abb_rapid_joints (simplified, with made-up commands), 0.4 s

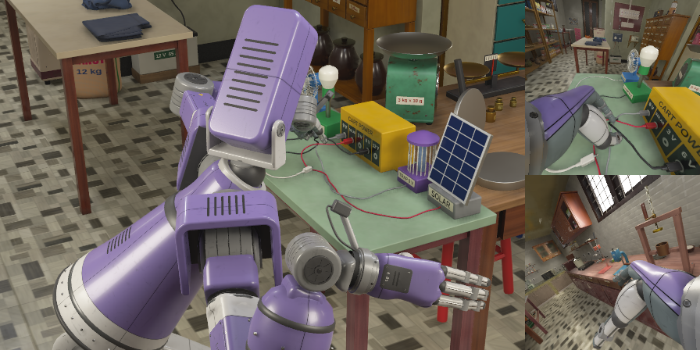R joints 40 58 62 133 79 -89 78, 424 -379 330, 64 60 -49, 73 -68 12, 96, tips 15 -12 123, 21 106 124, 4 106 125, -13 107 122. L joints 109 111 -86 105 -141 69 -34, 354 714 84, 53 33 -78, 52 -85 0, 11, tips 15 -28 124, 16 -65 125, 6 -43 74, -10 -40 66. Torso joints 220. Base. Camera 118 -1437 1030, 3 90 -44, 100 -5 -3
T_ROB_R: MoveAbsJ [40.4,58.0,62.4,133.1,79.1,-89.0,78.0], v10, fine, tool0;
T_ROB_R: g_MoveTo 96.0;
T_ROB_R: Set_thumb [14.9,-12.0,123.1];
T_ROB_R: Set_index [21.1,105.6,124.2];
T_ROB_R: Set_middle [3.9,106.3,125.3];
T_ROB_R: Set_ring [-12.6,106.7,121.6];
T_ROB_L: MoveAbsJ [109.3,111.3,-86.4,104.8,-140.9,69.0,-33.7], v10, fine, tool0;
T_ROB_L: g_MoveTo 11.4;
T_ROB_L: Set_thumb [15.0,-28.0,124.2];
T_ROB_L: Set_index [15.6,-65.3,125.2];
T_ROB_L: Set_middle [6.2,-43.4,74.3];
T_ROB_L: Set_ring [-10.1,-40.0,65.7];
Set_torso [220.5];
Set_base [0.0,0.0,0.0];

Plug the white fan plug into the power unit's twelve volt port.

T_ROB_R: MoveAbsJ [40.2,57.8,62.3,133.2,79.0,-88.9,77.9], v10, fine, tool0;
T_ROB_L: MoveAbsJ [108.5,118.7,-90.2,122.7,-142.5,81.3,-19.5], v300, fine, tool0;
T_ROB_L: g_MoveTo 11.8;
T_ROB_L: Set_thumb [15.3,-28.2,124.1];
T_ROB_L: Set_index [15.4,-65.5,125.1];
T_ROB_L: Set_middle [6.1,-43.3,74.3];
T_ROB_L: Set_ring [-10.1,-39.9,65.8];
Set_torso [221.5];
